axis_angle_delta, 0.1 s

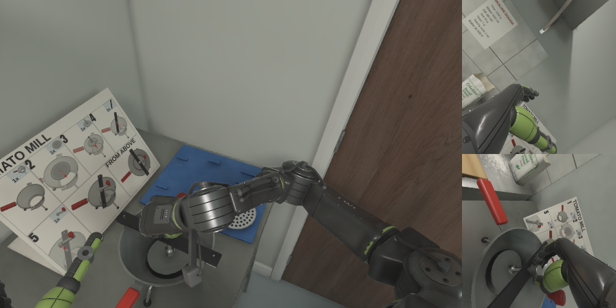R 516 -103 158, 19 -35 -92, 88 48 0, 13, tips 14 30 124, 24 58 125, 6 59 125, -10 43 56, -22 41 51. L 497 98 413, 64 -76 12, -75 -65 -10, 96, tips 15 12 123, 21 -106 124, 4 -106 125, -13 -107 122, -28 -104 102. Camera 239 135 727, 35 -64 -68, -84 -54 7

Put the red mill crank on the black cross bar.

right position: 0.0 -0.1 -0.1; rotation: -0.02 0.02 -1.00 2.8; gripper: 0.0; thumb: 0.1 1.3 -0.4; index: -0.1 -0.5 -0.2; middle: -0.1 -0.8 -0.4; ring: 0.0 0.0 0.0; little: 0.1 -0.1 0.1
left position: 0.0 0.0 0.0; rotation: 0.92 0.39 -0.09 0.1
